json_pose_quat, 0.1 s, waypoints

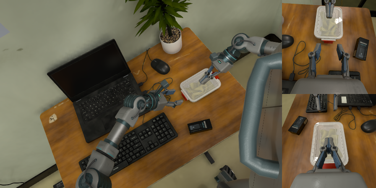R 536 -234 68, 3 83 -56, 100 -3 2, 0. L 537 -91 80, -2 -74 -67, -100 2 0, 49. Camera 109 80 1072, 47 -5 -88, -49 -84 -22
{"right": {"position": [0.536, -0.234, 0.068], "rotation": [0.321, -0.631, -0.618, -0.342], "gripper": 0.000}, "left": {"position": [0.537, -0.091, 0.080], "rotation": [0.292, 0.639, -0.652, 0.285], "gripper": 0.049}}

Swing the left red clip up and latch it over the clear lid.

{"right": {"position": [0.535, -0.233, 0.056], "rotation": [0.315, -0.637, -0.622, -0.329], "gripper": 0.001}, "left": {"position": [0.541, -0.097, 0.056], "rotation": [0.294, 0.637, -0.651, 0.288]}}
